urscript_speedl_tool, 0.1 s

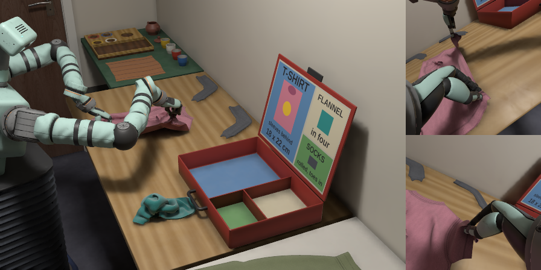R -136 1012 1855, -3 95 33, 99 -1 12, 0, tips 15 31 105, 14 42 105, 5 38 53. L -403 1052 1784, 1 93 -36, -93 -13 -35, 0, tips 12 -30 105, 18 -41 105, 3 -40 104. Base. Camera 1882, -1 51 86, 100 2 0

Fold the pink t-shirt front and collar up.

speedl(in_tool([0.095, -0.020, -0.024, 0.05, -0.49, -0.36]), a=5) # right
rq_move(253) # right
set_thumb([0.000, 0.000, 0.000]) # right
set_index([0.000, 0.000, 0.000]) # right
set_middle([0.000, 0.000, 0.000]) # right
speedl(in_tool([-0.035, 0.009, -0.039, -0.16, 0.39, 0.07]), a=5) # left
rq_move(255) # left
set_thumb([0.000, 0.000, 0.000]) # left
set_index([0.000, 0.000, 0.000]) # left
set_middle([0.000, 0.000, 0.000]) # left
set_base([0.000, 0.000, 0.00])
